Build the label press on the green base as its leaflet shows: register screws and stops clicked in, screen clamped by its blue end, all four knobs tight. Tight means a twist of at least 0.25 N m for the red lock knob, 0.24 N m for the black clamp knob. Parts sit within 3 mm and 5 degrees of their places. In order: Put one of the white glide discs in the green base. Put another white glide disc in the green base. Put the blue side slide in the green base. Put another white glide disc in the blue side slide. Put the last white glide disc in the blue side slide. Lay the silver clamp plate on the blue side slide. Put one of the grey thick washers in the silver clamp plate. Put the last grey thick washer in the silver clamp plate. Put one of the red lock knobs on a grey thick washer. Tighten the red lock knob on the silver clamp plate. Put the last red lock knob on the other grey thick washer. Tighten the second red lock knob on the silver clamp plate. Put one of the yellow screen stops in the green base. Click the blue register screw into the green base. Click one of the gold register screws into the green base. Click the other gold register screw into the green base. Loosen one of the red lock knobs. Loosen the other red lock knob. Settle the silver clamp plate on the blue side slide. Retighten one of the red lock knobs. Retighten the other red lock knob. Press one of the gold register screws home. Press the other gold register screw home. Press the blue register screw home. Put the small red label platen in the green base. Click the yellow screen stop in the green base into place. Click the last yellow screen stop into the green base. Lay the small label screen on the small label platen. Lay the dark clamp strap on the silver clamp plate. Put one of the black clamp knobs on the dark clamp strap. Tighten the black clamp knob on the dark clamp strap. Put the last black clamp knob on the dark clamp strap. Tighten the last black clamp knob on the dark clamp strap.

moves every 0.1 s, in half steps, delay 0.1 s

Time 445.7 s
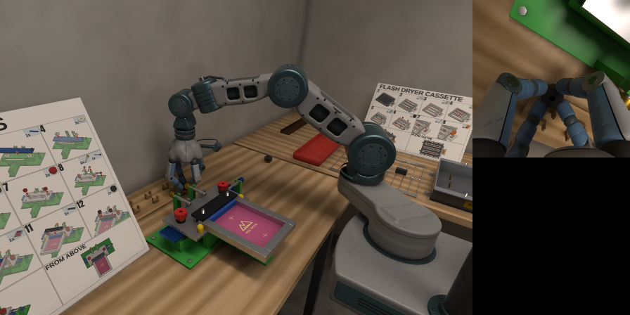C526 R466623454500600500426500433024t500480657i522500657m500523657r479500657e534540439

R533406457498432499500e542458482
R533418438499428497500e539462473
R529436421501426498500e537468465
R527454403500428500500
R527466391498436499500
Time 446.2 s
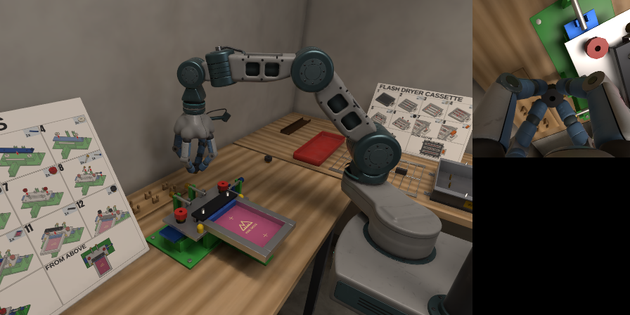C526 R474601441499600500475500403024t500480657i522500657m500523657r479500657e546529433

R527476389499454497500
R523484386499472497500
R522492393
R520500406
R515512433500500500500
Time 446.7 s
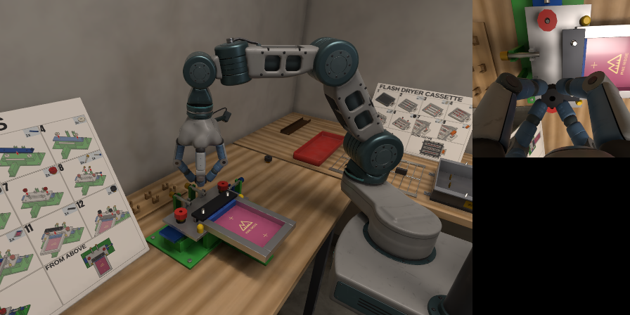C526 R481595412500600500512500401024t500480657i522500657m500523657r479500657e552523422

R509522460
R504518483
hold
hold
hold
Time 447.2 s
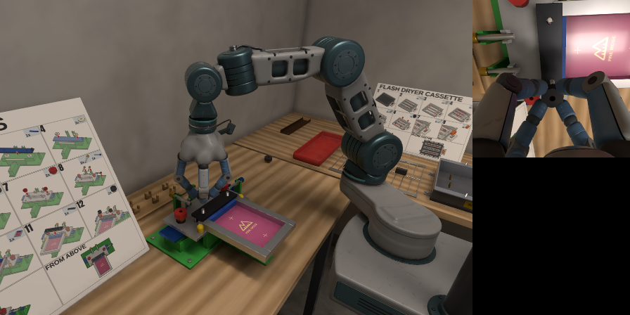C526 R483598402500600501512501401024t500480657i522500657m500523657r479500657e553522418

R500510500
R498518499
R498520499
R500518500
R500514500
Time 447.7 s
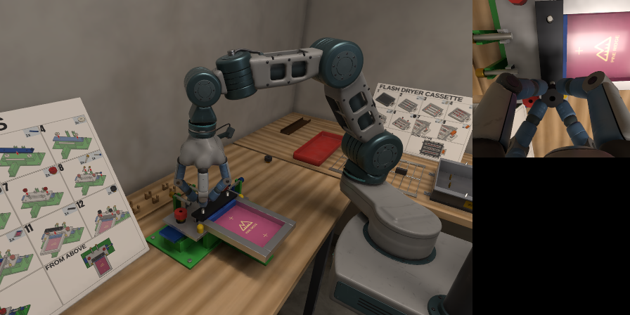C526 R483601401500600500512500401024t500480657i522500657m500523657r479500657e552523418

R500510500
hold
hold
hold
R500502500
R500506500
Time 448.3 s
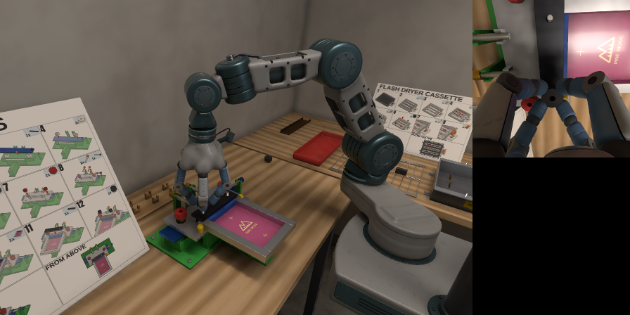C526 R483603401500600500512500401024t500480657i522500657m500523657r479500657e552523418

R502508501
R502508501
R500510500
R500510500
R500500500
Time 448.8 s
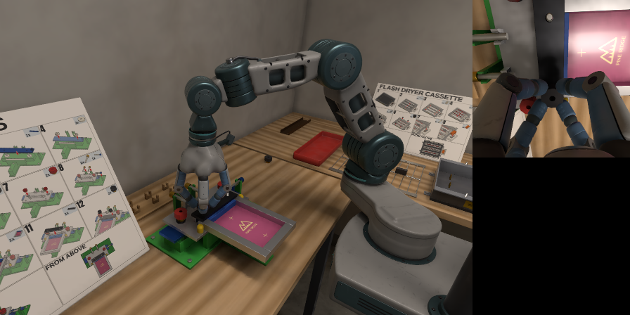C526 R483605401500600500512500401024t500480657i522500657m500523657r479500657e552524418

hold
hold
hold
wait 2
R501500503500548500500
R501500503500596500500t500512494i482501491m500480490r519501490
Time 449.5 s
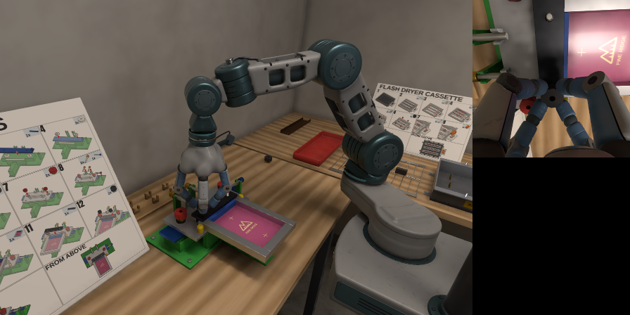C526 R483605401500600500512500401024t500480657i522500657m500523657r479500657e551524418

R500500500500616500500i481501490m500479489
R500500500500618500500t500513494
R499500502500618500500
R499500502500618500500e501504503
R497500501500618500500
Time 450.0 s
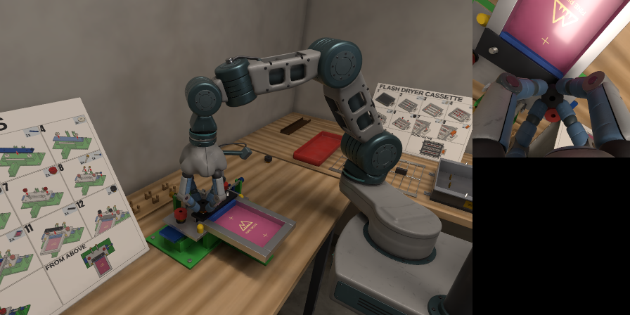C526 R484605401500600500424500436024t500480657i522500657m500523657r479500657e551523418

R497500501500618500500
R497500501500618500500
R496500502502618501500e502502501
R496500502502618501500
R496500502499618502500
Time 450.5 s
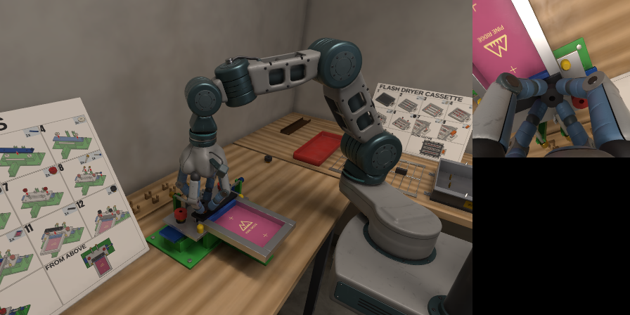C526 R484605401501600500407500538024t500480657i522500657m500522657r479500657e551523418

R497500505499618502500
R497500505500618500500
R497500505500618500500
R497500505502618501500e503506502
R497500505502618501500
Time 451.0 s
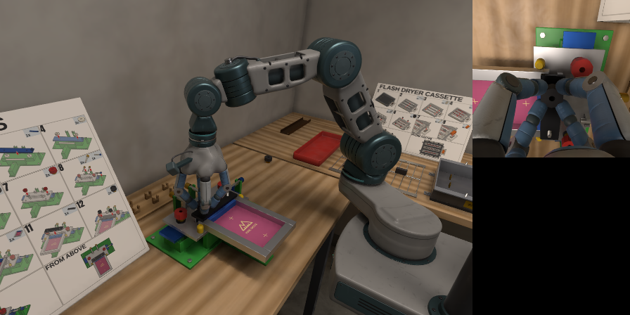C526 R484605401501600500490500600024t500480657i522500656m500522657r479500657e551523418

R498500506502620501500
R498500506500620500500
R498500506500610500500
R500500504500570500500
hold
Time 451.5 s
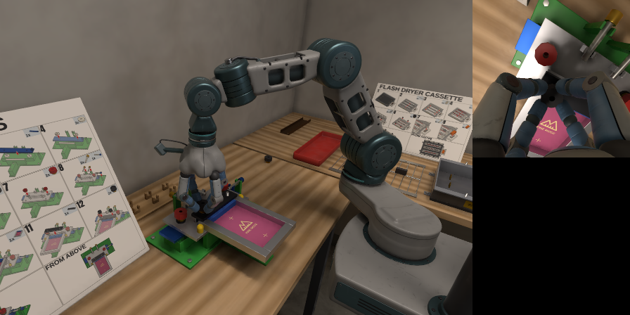C526 R483605401500600500583500556024t500480657i522500656m500522657r479500657e551523418

hold
hold
R500500500500500500500
hold
hold
hold
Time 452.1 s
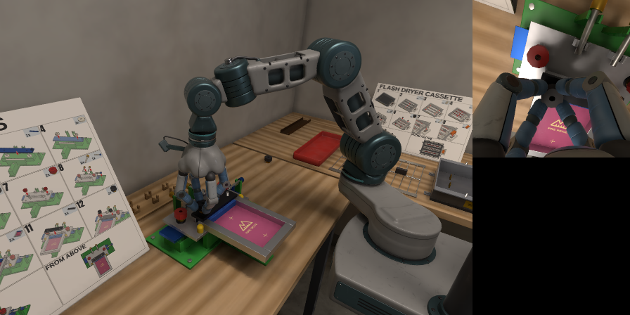C526 R483605401500600499589500546024t500480657i522500656m500523657r479500657e551523418

Rt500508496i489500495m500487494r512500494
Rt500501499i498500499m500498499r502500499
Rt500498500i502500500m500502500r498500500
Rt500496500i504500500m500504500r496500500
Rt500492500i507500500m500507500r493500500
Rt500492500i507500500m500507500r493500500
Rt500495500i503500500m500503500
Rr498500500
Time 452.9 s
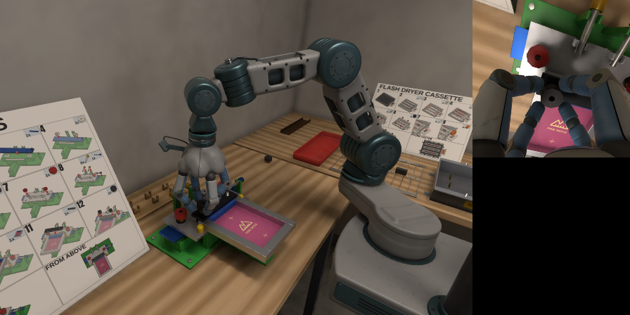C526 R483606401500600500589500546039t500471657i529500657m500530657r472500657e551523418

R502500501500482500500i500500501
R501500503500438500500
R502500504500400500500
R502500501500384500500
R500500500500382500500
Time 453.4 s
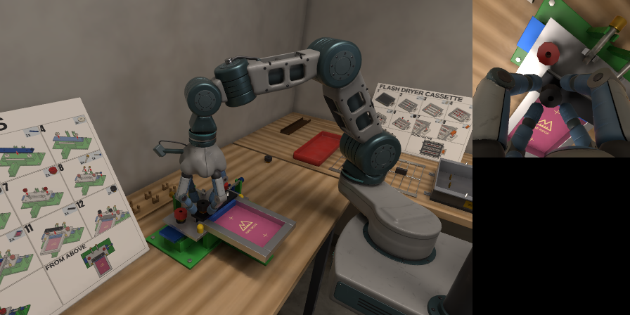C526 R483606401500600500563500578042t500470657i530500658m500530657r470500657e551523418

R500500500500382500500
R500500500500382500500
R500500500500382500500e502508501
R500500500500382500500
R502500501500382500500
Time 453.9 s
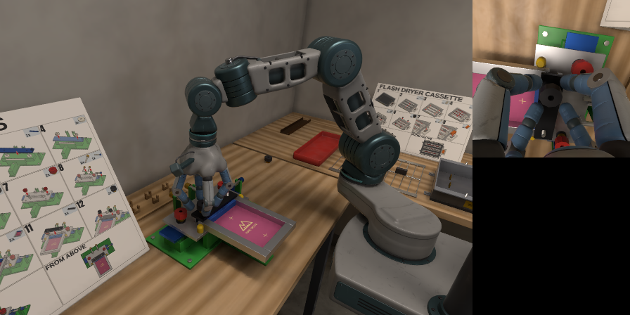C526 R483606401500600500460500592042t500470657i530500658m500530657r470500657e551523418

R500500500500382500500
R500500500500382500500
R500500500500382500500
R500500500500382500500
R500500500501382498500e500506500
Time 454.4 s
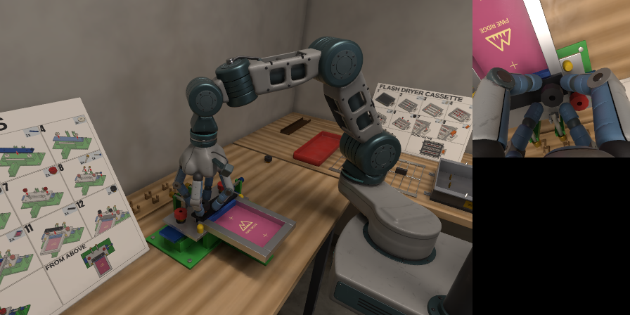C526 R484606401499600500400499506042t500470657i530500658m500530657r470500657e552522418

R500500500501382498500
R500500500500382500500
R498500499500382500500
R500500500500382500500
R500500500500384500500
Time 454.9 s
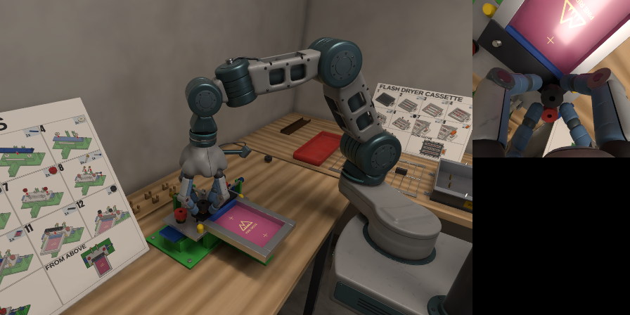C526 R483606401500600500449500414042t500470657i530500658m500530657r470500657e551523418

R500500500500384500500e502506501
R500500500500382500500
R502498501500382500500
R500498500500382500500
R500500500500382500500
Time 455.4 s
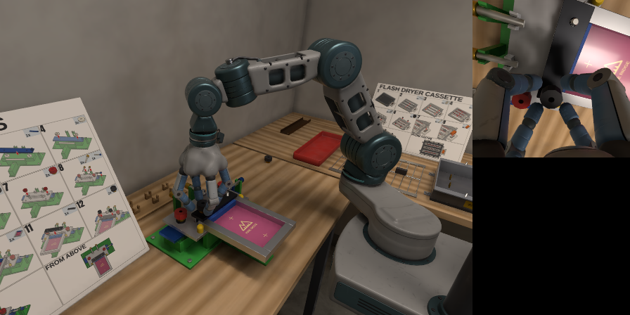C526 R484606401500600500553500415042t500470657i530500658m500530657r470500657e551523418

R500500500500382500500
R500500500500400500500t500505500i495500500m500496500r504500500
R500500500500446500500
R500500500500484500500t500505500i494500499m500496500r504500500
Rt500505500i494500499m500496500r504500500
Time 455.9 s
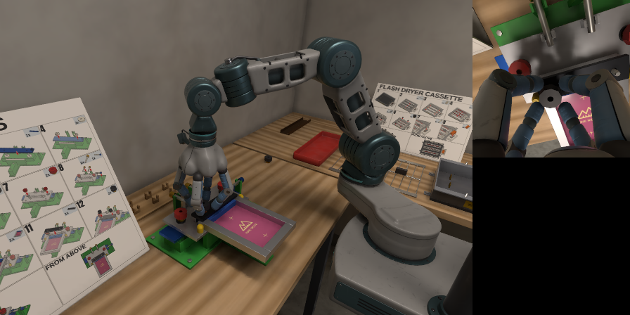C526 R484606401500600500599500488035t500473657i527500658m500528657r473500657e551523418

Rt500505500i495500500m500496500r504500500
Rt500505500i496500500m500496500r502500500
Rt500499500i501500500m500496500r499500500
Rt500505498i494500497m500494498r507500497
Rt500510495i486500493m500487494r516500493
Rt500515492i479500489m500480489r522500489
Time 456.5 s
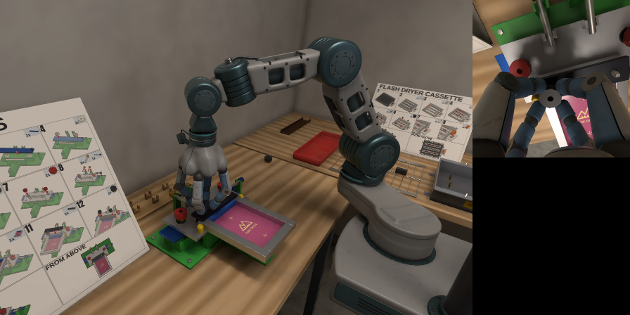C526 R484606401500600500599500488026t500478658i521500657m500523657r476500657e551523418

R500500500500518500500
R500500500500562500500i481500490e503504502
R500498500502600501500t500513494r520500490
R500498500502616501500
R500500500500618500500
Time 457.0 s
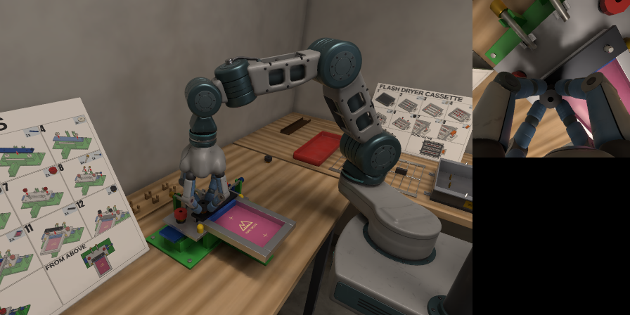C526 R484606401500600500581500441024t500479657i520500656m500522657r477500657e551523418

R500498500499618502500
R499498502500618500500
R499500502500618500500e499506502
R499500502500620500500
R499498502500620500500
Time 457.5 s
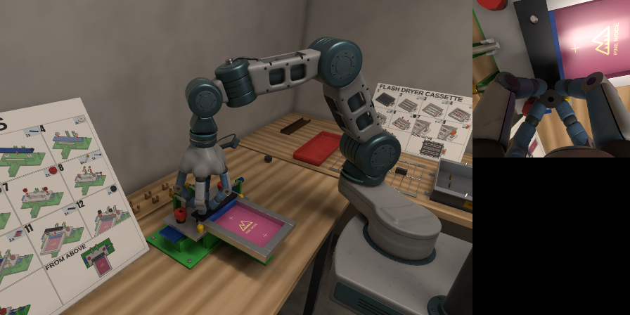C526 R484606401500600500485500401024t500479657i520500656m500522657r477500657e552523418

R499500502501618498500
R498498503500618500500
R498498503500618500500e501506503
R500500504500618500500
R500500504500618500500
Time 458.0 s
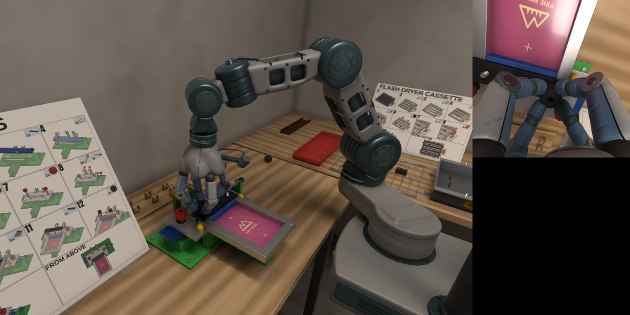C526 R484606401500600500405500468024t500479657i520500656m500522657r477500657e551523418

R500498504500620500500
R500498504500620500500
R502500504500618500500
R502500504500618500500e503502502
R502500504501618498500
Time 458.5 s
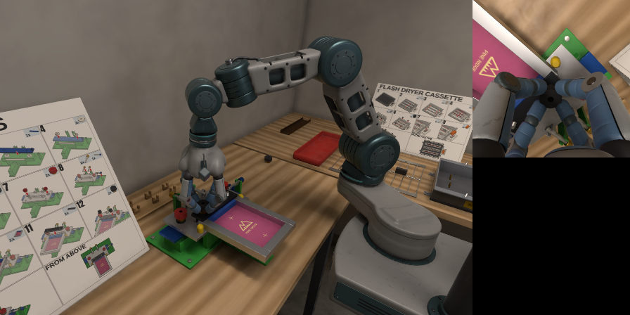C526 R483606401499600500428500569024t500479657i520500656m500522657r477500657e551522418

R502498504501620498500
R502500504500620500500
R503500502500618500500
R503498502500618500500e503502502
R503500502500618500500
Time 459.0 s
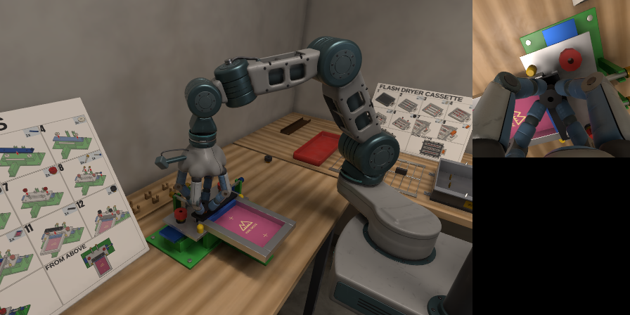C526 R483606401500600500529500596024t500479657i520500656m500522656r477500657e551522418

R503500502500618500500
R502500501501600498500i481499490r519499490
R502498501501556498500i481499490r520499490
Ri481499490r520499490
Ri481499490r520499490
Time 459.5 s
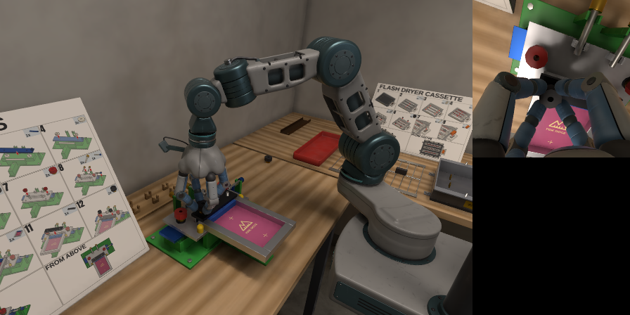C526 R483606401500600500589500546024t500479657i520500656m500522656r477500657e551522418

Ri481499490r520499490
Rt500508497i488499495m500489495r512499495
Rt500501499i498500499m500498499r502500499
Rt500498500i502500500m500502500r498500500
Rt500497500i504500500m500504500r496500500
Rt500494500i506500500m500506500r495500500
Rt500494500i507500500r494500500
Rr497500500
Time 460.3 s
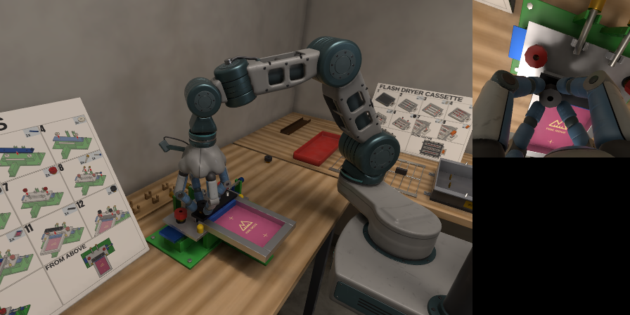C526 R484606401500600500589500546033t500474657i525500657m500526657r473500657e551522418

hold
R500500500499482502500
R501500498499438502500
R501500498500400500500e500506500
R500500500500384500500
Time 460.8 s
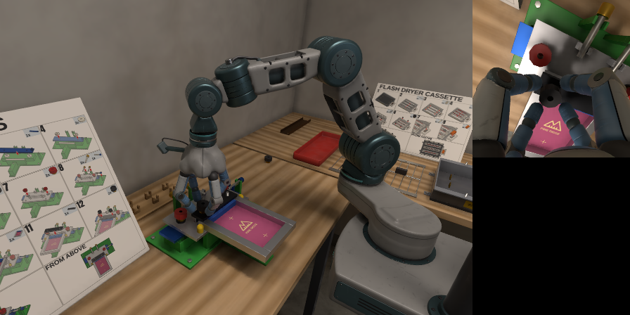C526 R484606401500600500578500563040t500470657i530500657m500529657r470500657e551522418

R502500501500382500500
R500500500500382500500
R500500500500382500500
R500500500500382500500
R500500500500382500500e502504501
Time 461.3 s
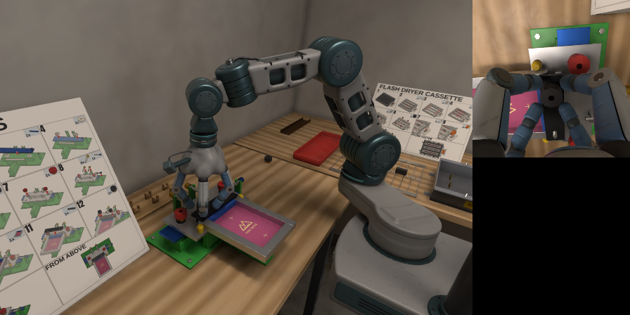C526 R484606401500600500480500598040t500470657i530500657m500529657r470500657e552522418

R500500500501382498500
R500500500501382498500
R500498500500382500500
R500500500500382500500
R500500500500382500500e502504501
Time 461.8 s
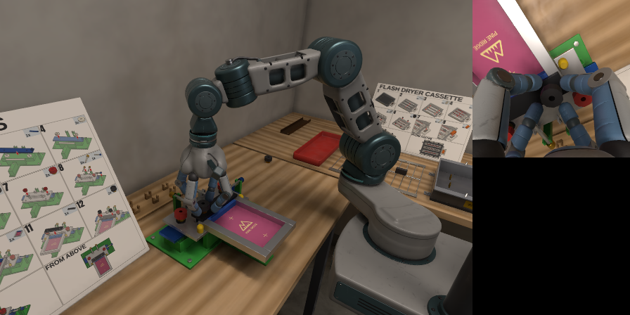C526 R484606401500600500404500527040t500470657i530500657m500529657r470500657e552522418

R500500500500382500500
R500500500500382500500
R500500500500384500500
R500500500501384498500
R500500500501382498500e500506500
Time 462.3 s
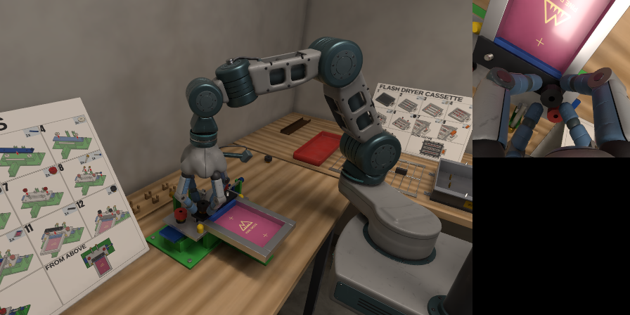C526 R484606401500600500431499427040t500470657i530500657m500529657r470500657e552522418

R500500500500382500500
R500500500500382500500
R500498500500382500500
R500500500500382500500
R500500500499382502500
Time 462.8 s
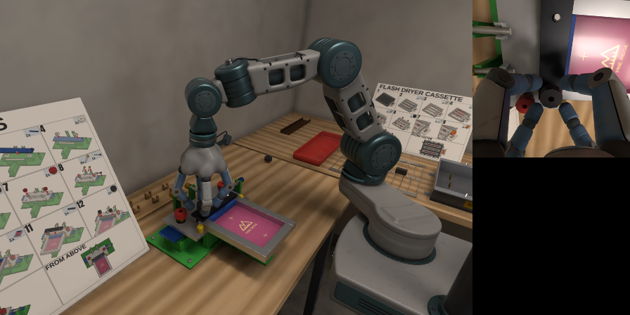C526 R484606401500600500533500406040t500470657i530500657m500529657r470500657e551523418

R500500500500382500500e500506500
R500500500500382500500
R500500500500402500500t500504500i497500500m500496500r504500500
R500500500500446500500
Rt500504500i497500500r504500500
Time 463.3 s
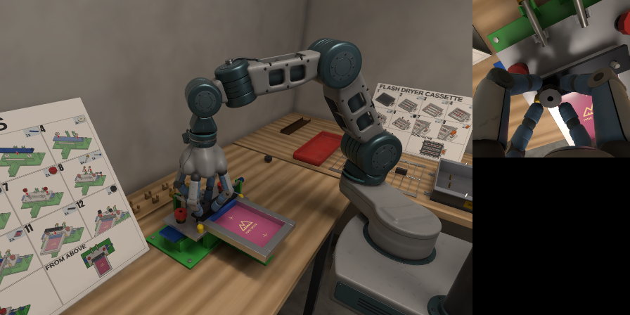C526 R484606401500600500598500481039t500471657i529500657m500529657r471500657e551523418

Rt500505500i497500500m500496500r504500500
Ri497500500r504500500
Rt500499500i497500500m500496500r504500500
R500500500500500500500t500499500i497500501m500501500r499500500
Ri497500501
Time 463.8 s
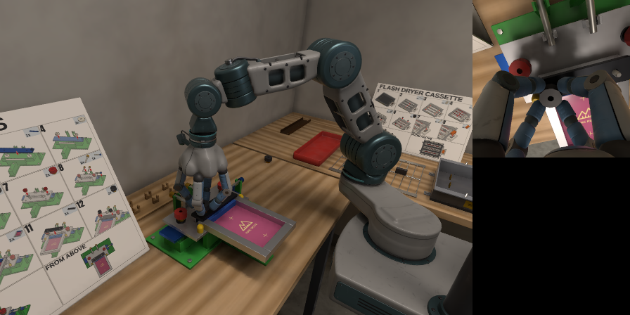C526 R484606401500600500599500488031t500474658i524500657m500524657r475500658e551523418

Ri496500500
Rt500505498i495500497m500493497r508500497
Rt500508496i489500494m500487495r514500494
Rt500507497i491500495m500489496r512500495
R500498500500518500500t500507497i489500495m500488495r513500495
R500498500500562500500t500508497i487500494m500486494r515500494
R500498500500600500500
R500498500502616501500t500509496i485500492m500484493r517500492
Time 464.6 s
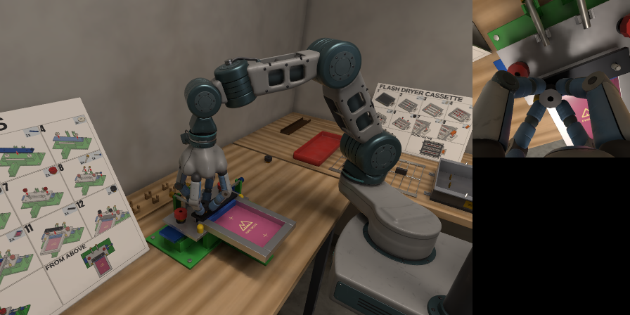C526 R484606401501600500595499469027t500477656i522500657m500522656r476500657e551523418

R500498500502618501500t500511495i483500491m500482492r519500491e504504500
R500498500500618500500t500512494i481500490m500480490r521500489
R499498502500618500500
R499500502500620500500r521500490
R501498503500620500500t500511495
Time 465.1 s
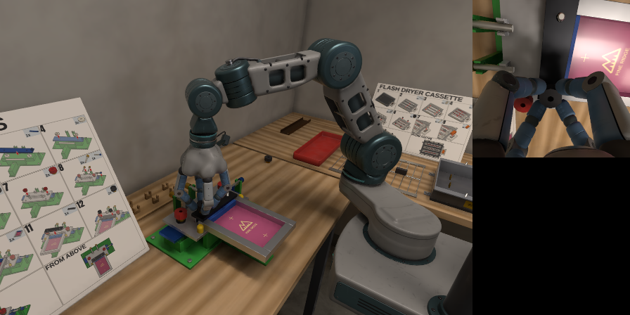C526 R484606401500600500517500402026t500477656i522500656m500522657r477500657e551523418

R501498503500618500500
R501498503501618498500e500504500
R501498503501618498500
R501498503501618498500
R501498503500618500500
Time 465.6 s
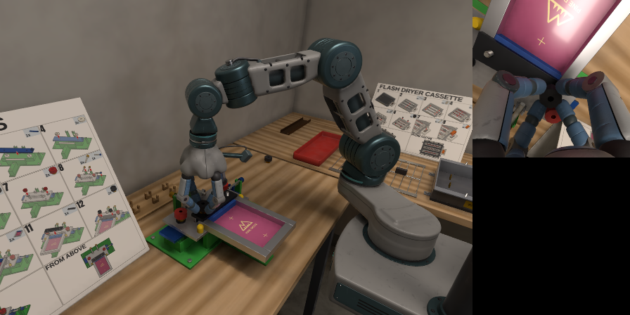C526 R483606401500600500420500439026t500477656i522500656m500522657r477500657e551523418

R502498501500618500500
R503498502500618500500
R503498502500618500500e501506503
R503498502500618500500
R503498502500618500500
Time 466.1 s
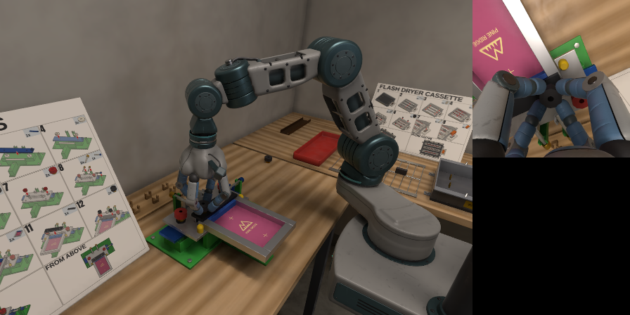C526 R483606401500600500410499543026t500477656i522500656m500522656r477500657e552523418

R502500501498618499500m501480490
R503498502498618499500i482500491m501480490
R502498501500618500500m502480490
R502498501500620500500m502480490
R502498501500618500500m502480490r521500489e503502502
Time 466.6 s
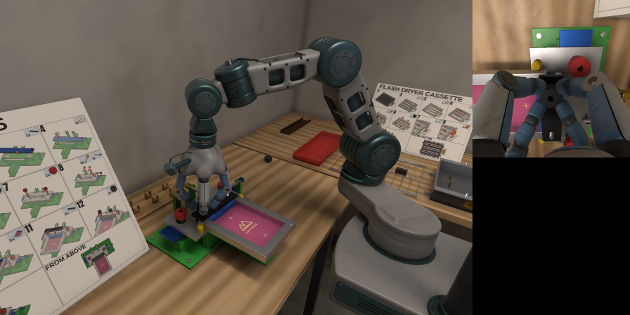C526 R483606401500600500496500600025t500477656i522500656m500522656r477500657e551522418

R502500501500618500500m502480490
R503498499500618500500m502480490
R502498501500600500500m502480490
R500498500500556500500m502480490
Rm502480490
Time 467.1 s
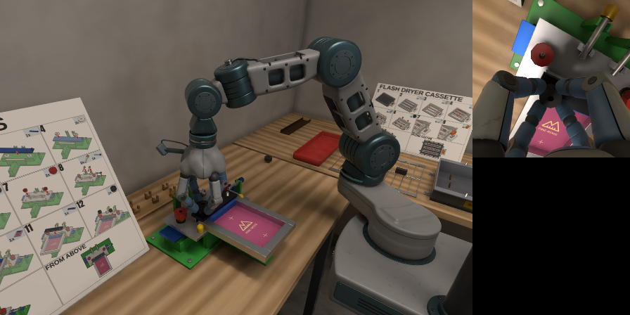C526 R484606401500600500585500553025t500477656i522500656m500522656r477500657e551522418

Rt500510496i484499492m502482491r519499490
Rt500507497i488499495m502486493r515499493
Rt500504498i493500497m501491496r509500496
Rt500501499i499500499m500498499r502500499
Rt500499500i501500500m500502500r499500500
Rt500497500i503500500m500503500r497500500
Rt500496500i504500500m500504500r496500500
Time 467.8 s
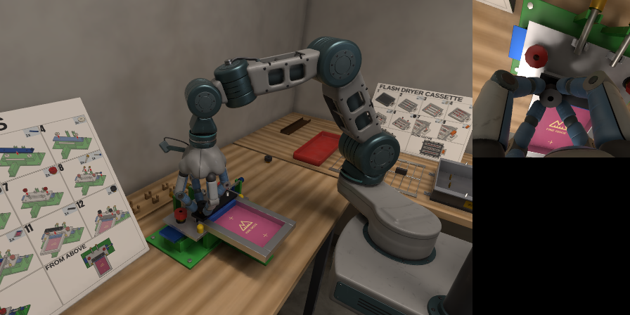C526 R484606401500600500589500547030t500475657i524500657m500524657r475500657e551522418

Rt500497500
Ri503500500m500503500r497500500
Rt500499500i503500500m500503500
R502500501500482500500
R502500501500438500500t500499501r499500500
R500498500500400500500t500499501e502506501
